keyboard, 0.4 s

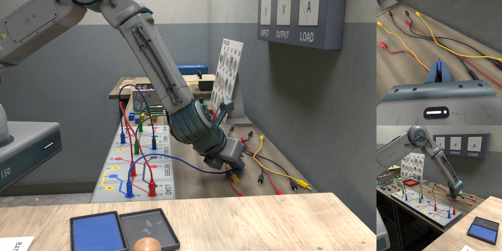R 115 338 871, 50 64 58, 76 -1 -65, 10. Base. Camera 354, 0 26 96, 100 1 0

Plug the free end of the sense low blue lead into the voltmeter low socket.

> a14 r28 s10 k2 q2 j2 x10
